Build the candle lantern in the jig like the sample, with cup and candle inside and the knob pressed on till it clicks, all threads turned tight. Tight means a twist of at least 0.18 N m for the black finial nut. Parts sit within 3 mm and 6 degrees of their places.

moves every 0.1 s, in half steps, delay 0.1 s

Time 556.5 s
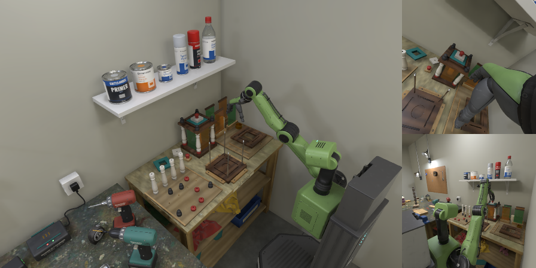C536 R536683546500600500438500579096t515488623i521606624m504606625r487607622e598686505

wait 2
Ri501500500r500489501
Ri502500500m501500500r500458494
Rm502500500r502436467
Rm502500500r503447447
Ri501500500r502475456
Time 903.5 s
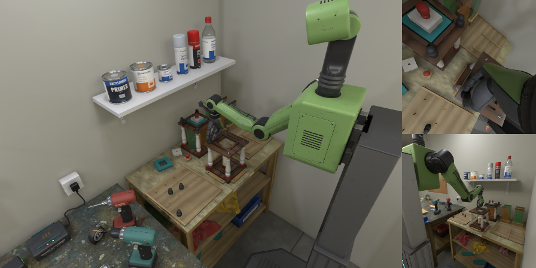C536 R499706527456582463562557554019t514528624i523560625m506565625r490541562e562666485

R501506484496616500500
R497504484496606500500
R495504484496588500500
R494504490498554500500
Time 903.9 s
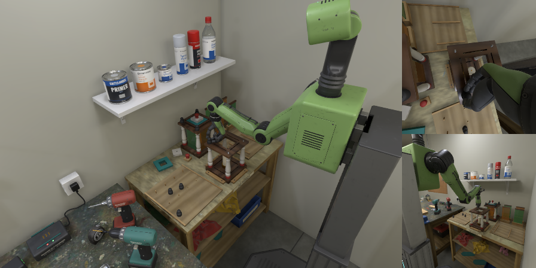C536 R500706526442581505581558491019t514528624i523559625m506566626r490541562e562668481

hold
hold
hold
Ri500501500
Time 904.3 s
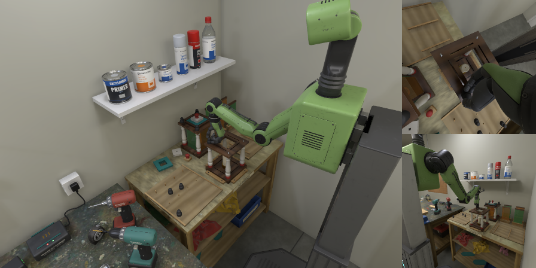C536 R500706525445582518577558472019t514529624i523559625m506566626r490541562e562668480

Rt501499500i501506500m500501499r500500502
Rt501493501i501512501m500506500r500499504
Rt501491501i501514501m500508500r500499504
R498502498t500491500m500508500
Rt500495500m500504500
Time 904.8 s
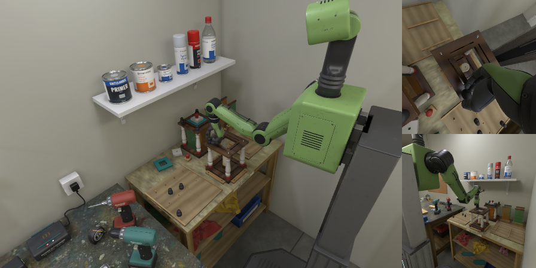C536 R500706525445582518577558472032t515524624i524570626m506571625r490540565e561668480

R502500498t500498500
hold
R500500500502490502500
R502498504504470504500
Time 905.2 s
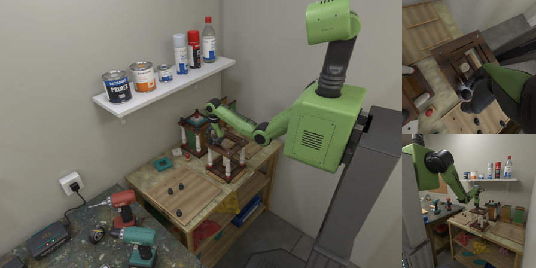C536 R500706525445582518577558472041t515519624i524575626m506575625r490540566e561668480

R504498506508448508500
R504496506512432509500
R504496508516424507500
R502496510518424505500
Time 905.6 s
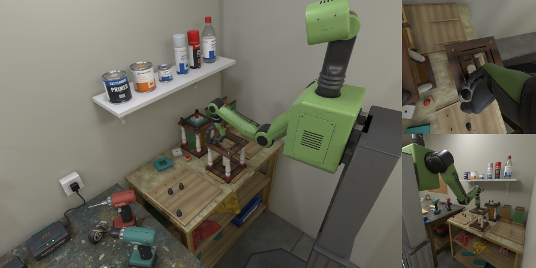C536 R500706525438578503578562502041t515519624i524575626m506575625r490540566e565671479

R498498508518422503500
R496498508520422503500
R496496508522424501500
R496498506524424499500
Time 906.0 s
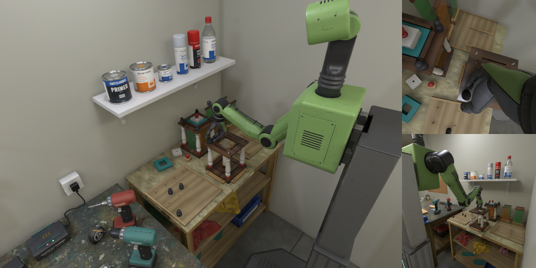C536 R500705526441578478561561551041t515519624i524575626m506575625r490540566e570673480

R494498504524424499500
R492500502526424497500
R490500500526424497500
R490502500528424495500
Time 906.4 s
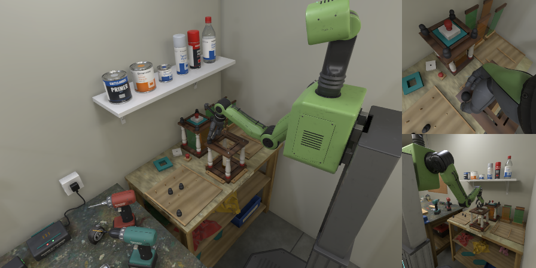C536 R500705527459584464523548585041t515519624i524575626m506575625r490540566e572674480

R492502498530426495500
R492502496530428495500
R494504492532428492500
R494506490534428492500
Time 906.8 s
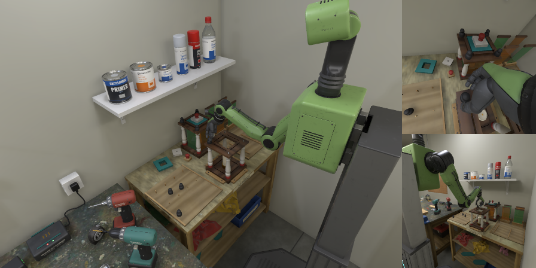C536 R499705527482592466475529593041t515519624i524575626m506575625r490540566e572675479

R494506490536428492500
R496506490538430490500
R498508490540432490500
R498510490542432490500
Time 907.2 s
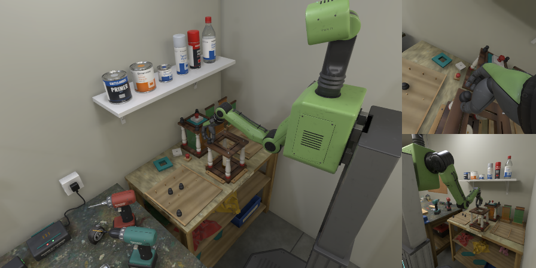C536 R498707526501599487432510573041t515519624i524575626m506575625r490540566e574677476

R500510490540438490500
R502510490536448490500
R502508492524464493500
R500504496512484495500
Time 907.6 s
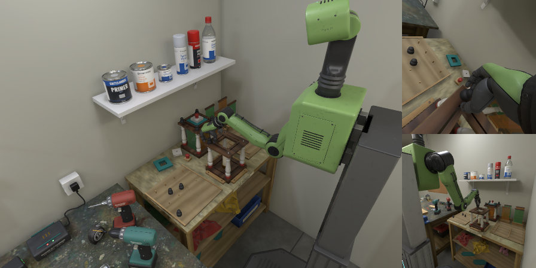C536 R499709525507598518407500538041t515519624i524575626m506575625r490540566e576679470

hold
R500502500500500500500
hold
Rt500505500i500494500m500495500
hold
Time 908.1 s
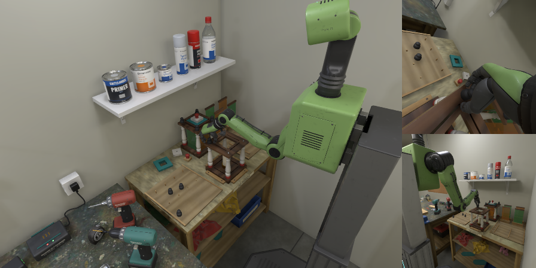C536 R499709525507597523405500530041t515519624i524574626m506575625r490540566e577680469

Rt500505500i500494500m500495500
Rt500504500i500493500m500495500
Rt500504500i500493500m500495500
Rt500504500i500493499m500495500
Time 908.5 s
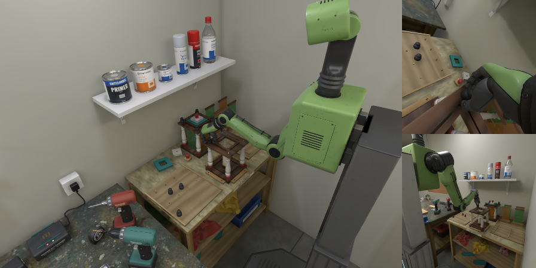C536 R498709525507597523405500531030t515524624i524569626m506569625r490540566e577680469

R500502500t500504500i500492499m500495500
Rt500504500i500498499m500495500
Rt500499500m500495500
Rt500505499i499496499m500498499
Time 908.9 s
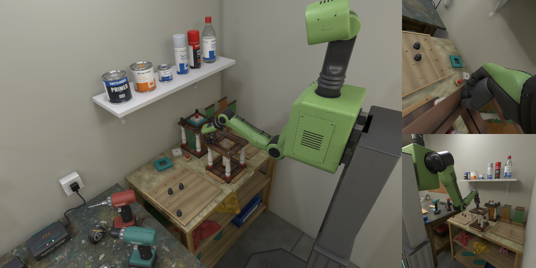C536 R498709525507597523405500531021t515527625i524564625m506563626r490540566e577680469

Rt501516495i498490497m500493496r500501498
Rt502526491i497485496m500489494r500500497
R502500500498502500500t503528490i497484495m500487494
R502500502494508502500t502524491i498486495m500489495r500500497
R502500502490514502500t503526490i498484494m499487494r500500497
R502500504486520505500
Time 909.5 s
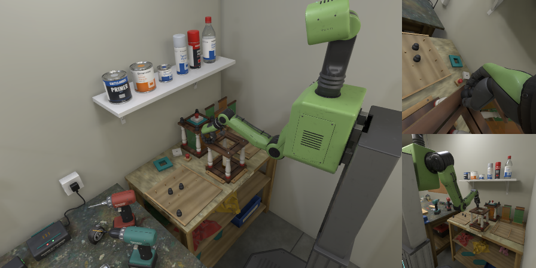C536 R498709525507598520406500534018t515530624i524563625m507562625r490540562e577680469

R500500504484526507500r500500497
R500500504482528509500i496485495m500489495
R502498504484528509500
R502498506485528511500t506526490r500501498
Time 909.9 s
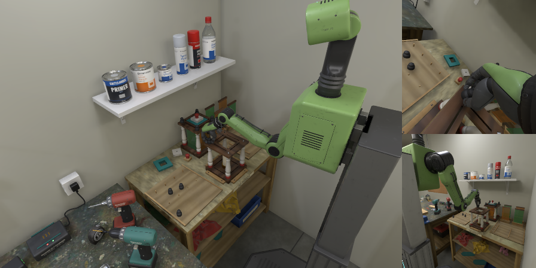C536 R499710525504600506415500553016t512531624i525562625m506561625r490540559e577679471

R502500506485530511500
R502500504485530513500
R502500504487528513500t507526490i496484494r500501499
R502500504487528513500
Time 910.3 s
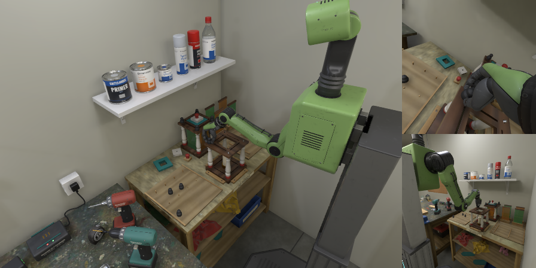C536 R499709525496600496427500568017t512530624i525562626m506561625r490541557e578679472

R502500502487528515500
R502500502487528515500t509526490r500501499
R502500502489524513500
R502500500493518510500
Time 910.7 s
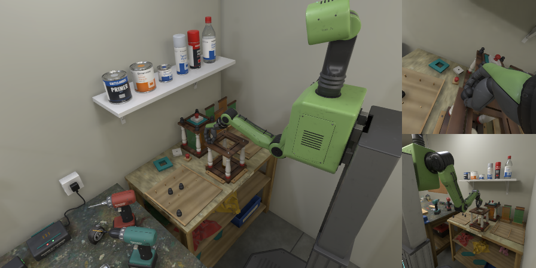C536 R499709526484598489441500581016t511531623i524562626m506561624r490543556e580680472

R500500500496510508500t512526490
hold
R498500500498502500500
R498500500
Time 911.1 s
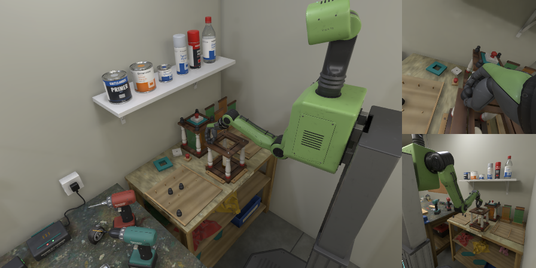C536 R499709526479597487447500585016t512531624i524562626m506561624r490543556e582681471

R498500500500500500500
Rt506514496i498492497m500494498
Rt500501500i500500501m500500501
Rt500498500i500501500m500502500
Rt500497500i500503500m500503500
Rt501497499i500504499m500504499
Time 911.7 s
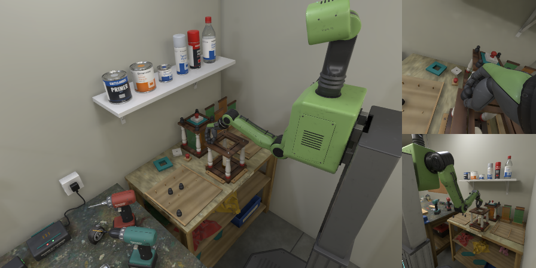C536 R499709526479597487447500585019t511529624i524564626m506562625r490543556e582681471

Rt502493500i500509499m500508500r500499502
Rt503492501i500508500m500508501r500499505
Rt503495501m500507501r500499505
Rr500499505
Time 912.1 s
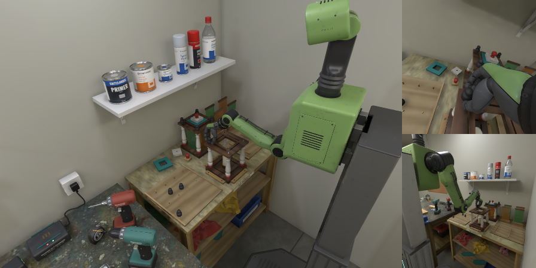C536 R499709526479597487447500585033t512522624i524571625m506569625r490542558e582681471

Rr500499505
R500500500502496498500m500502500r500499505
R498500498504490494500
R498500498507482490500t501500500
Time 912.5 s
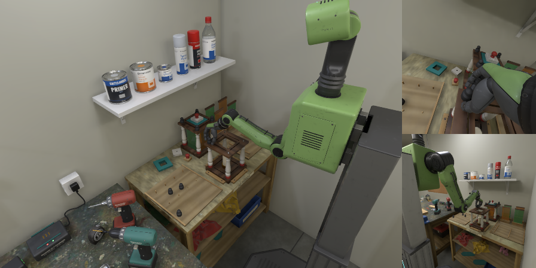C536 R499709526480597488446500584037t514520624i524573626m506573625r490541564e582681471

R496500498511474483500
R496500498515466481500m500499500
R494498496521460481500
R496500494523456481500
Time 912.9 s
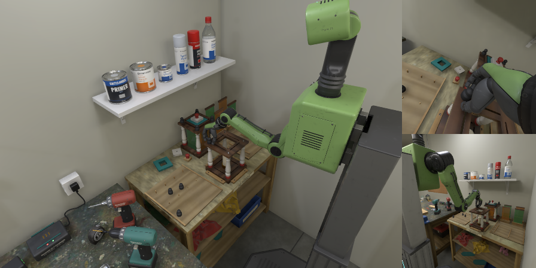C536 R499710526492599493432500573038t515520624i524573626m506574625r490541566e579680472

R498500494525454481500
R498500494525456483500
R498500494523460487500
R498500496520468491500
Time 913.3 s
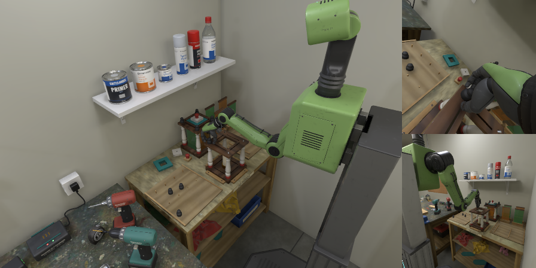C536 R499710525505599510412500547037t515520624i524573626m506573625r490541566e577679471

R500500496516478495500
R500500496510486498500i500499500
hold
hold
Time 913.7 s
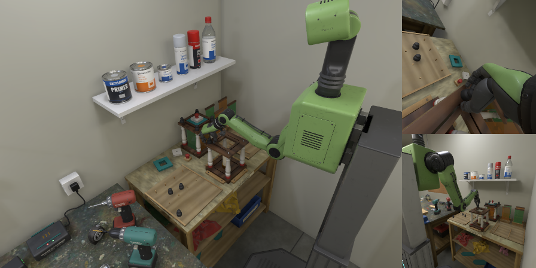C536 R499709525507597523405499531038t515520624i524573626m506573625r490541566e577680469

Ri500499499
hold
Rt500505500i500494500m500495500
Ri500496500
Ri500496500m500495500
Rt500504500i500495500m500495500
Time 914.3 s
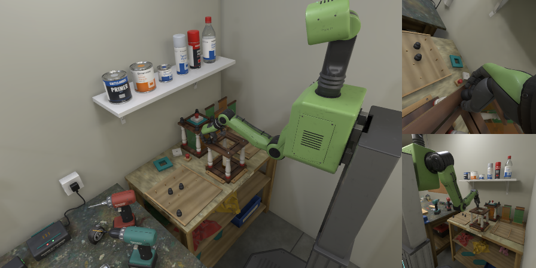C536 R498709525507597523405500530029t515524624i524568625m506568625r490541566e577680469

Rt500504500m500495500
Rt500504500i500496500m500495500
Rt500499500i500495500m500495500
Rt500501500i500499500m500499500
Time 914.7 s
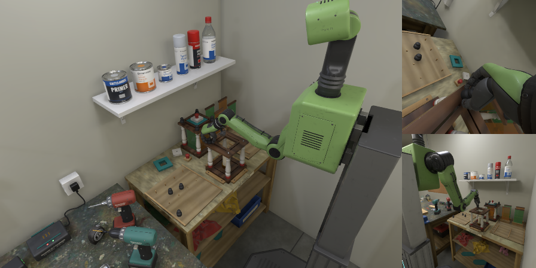C536 R498709525507597523405500530022t515527625i524565625m506564626r490541566e577680469

Rt501512497i499495499m500495498r500500499
Rt502523493i498491497m499491496r500500497
Rt503529489i498487495m499488494
Rr500500497
R500500502498502500500t503528490i498485495m500486494r500500497
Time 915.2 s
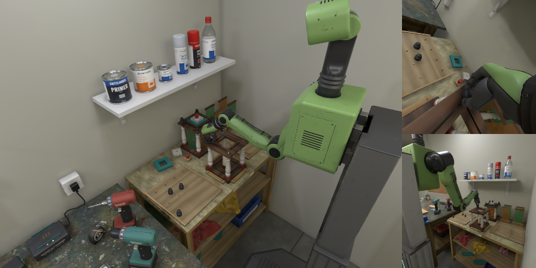C536 R499709525507597523405500530019t515529624i524563625m506562625r490541564e577680469

R500500502494508500500
R500500504490514502500r500500497
R500500504486520505500i497486495r500500497
R502500504484526507500
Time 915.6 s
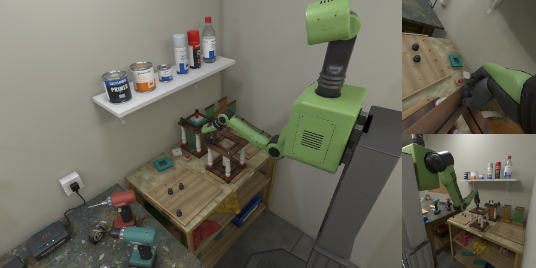C536 R498709525507598519407500536018t515529624i525562625m507562625r490541561e576679470

R502500504482528509500r500501497
R502500506482530509500
R502500506485530511500
R504500506485530511500t507528490i498488496r500501499
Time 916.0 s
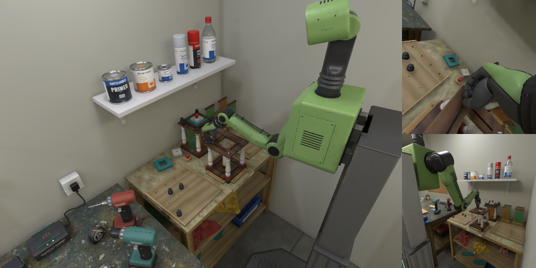C536 R498709525504600506415500553018t513529624i524562625m507563625r490542557e576679471

R504500504485530513500
R504500504487528513500
R504500504487528515500t509527489i497487495r500501500
R504500504487528515500
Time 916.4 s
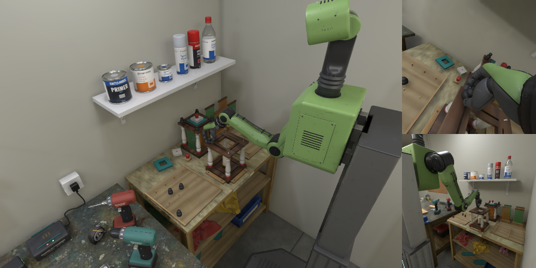C536 R499709525495600495428500569017t512530624i525562625m507563625r490542556e578680472

R504500504487528515500
R504500504489524513500
R502500502493518510500t510527490m499485493
R502500502494512506500
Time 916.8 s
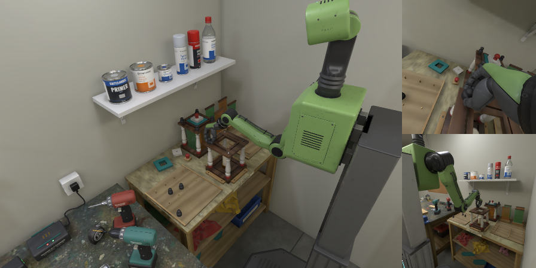C536 R499709525483598488443500582017t512531624i525562625m507563625r490543556e581681471

hold
hold
R500500500500500500500t508521493i497489496m499489495
Rt503507499i499496499m500496499
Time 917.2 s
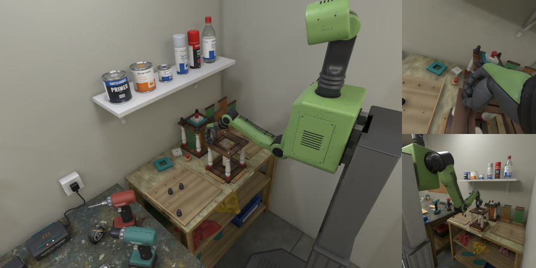C536 R499709526480597487447500585017t513530624i526562625m507563625r490543556e582681471

Rt500499500i500501500m500501500
Rt500498500i500502500m500502500
Rt500497500i500503500m500504500
Rt500497500i500504500m500505500
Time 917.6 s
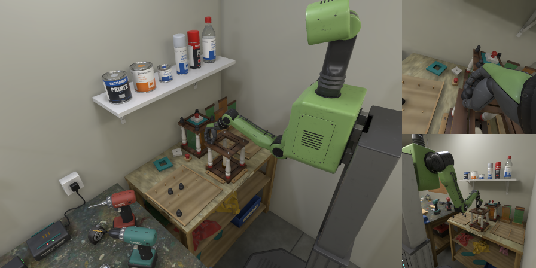C536 R499709526480597487447500585022t513528624i526564626m507564625r490543556e582681471

Rt501491500i500510500m500509500r500498504
Rt501493500i498508500r500499505
Rr500499505
Rt501499500r500499505
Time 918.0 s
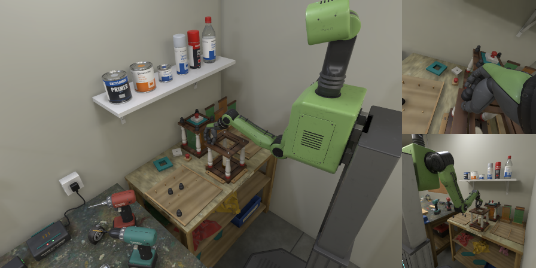C536 R499709526480597487447500585038t514520624i524573626m507573625r490542561e582681471

Rr500499505
Rr500499504
hold
hold
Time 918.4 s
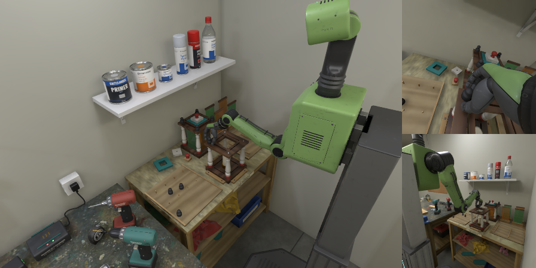C536 R499709526480597487447500585039t515520624i524573626m507573625r490541566e582681471

R500486500t500499500i500501500m499502500
R500470500
R500458500m500501500
R502454502500502500500
R517446513502504498500
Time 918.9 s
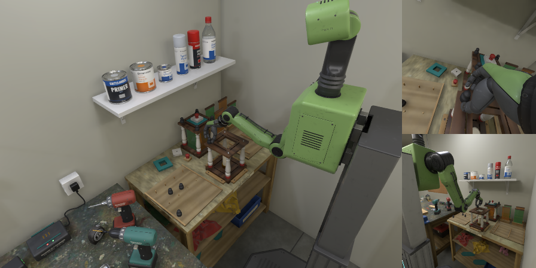C536 R499704526480597487447500585040t514519624i524574626m506575625r490541566e581680472

R533446526504508494500
R558470545507512490500
R579500560509516488500
R591520566509516486500
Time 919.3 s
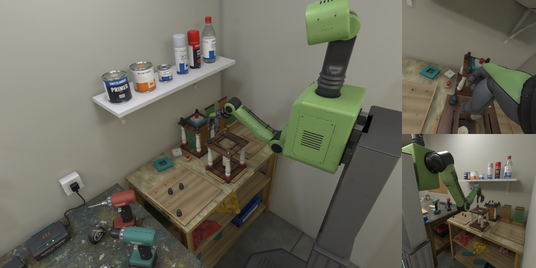C536 R506695531483598491452499587041t514519624i524574626m506575625r490541566e583679478

R593526563509516486500
R593534557509516486500
R595538551507516486500
R596548541505516486500
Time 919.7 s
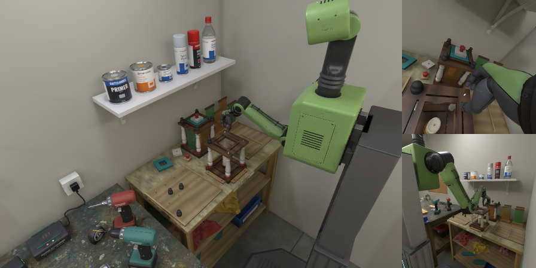C536 R526700544492600499462498593041t514519624i524574626m506575625r490541566e598679485

R595556527501514486500
R591568510497514486500
R584574494493516488500
R577580476490516491500
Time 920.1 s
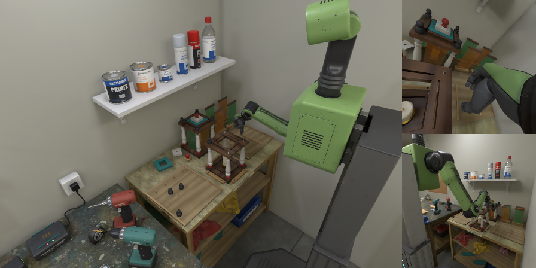C536 R545712550503600501473500596041t514519624i524574626m506575625r490541566e613678487

R570582462488514491500
R566582453486514493500
R561578445486516495500
R559576439486516497500
